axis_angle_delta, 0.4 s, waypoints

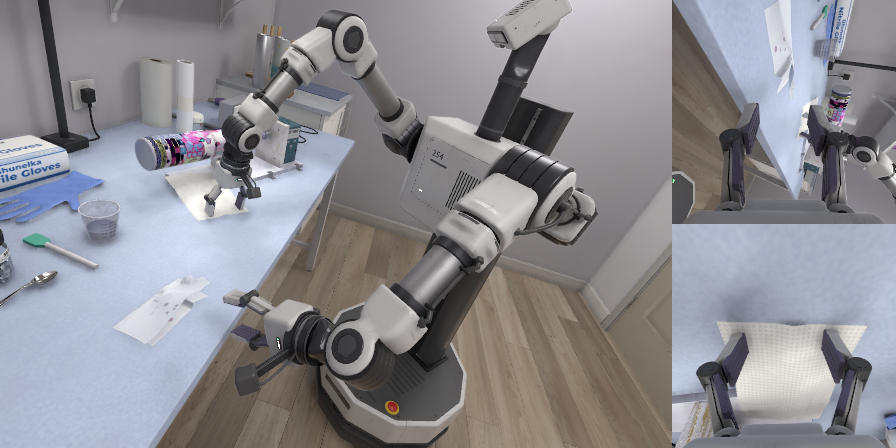R 600 -298 11, 4 -18 -98, 98 18 0, 75. L 739 99 65, 29 -87 -41, 13 -39 91, 50. Camera 931 453 485, -61 -63 -49, -78 58 23

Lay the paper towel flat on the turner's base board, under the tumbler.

right position: -2.1 -3.5 -0.2; rotation: -0.11 0.02 0.99 7.0; gripper: 7.5
left position: 0.0 0.0 0.0
